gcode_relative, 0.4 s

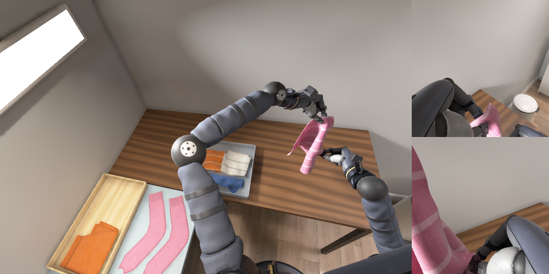R 561 -44 247, 43 70 -57, 85 -52 1, 0, tips 15 42 125, 17 52 126, 6 45 63, -10 43 56, -22 41 51. L 585 -2 411, -26 -56 -78, -85 52 -9, 0, tips 13 -44 122, 17 -53 124, 6 -45 63, -10 -43 56, -22 -42 51. Base. Camera 54 213 972, 58 24 -78, 21 -97 -14

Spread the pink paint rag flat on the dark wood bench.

T2 G91 G1 X1.3 Y0.1 Z-1.1
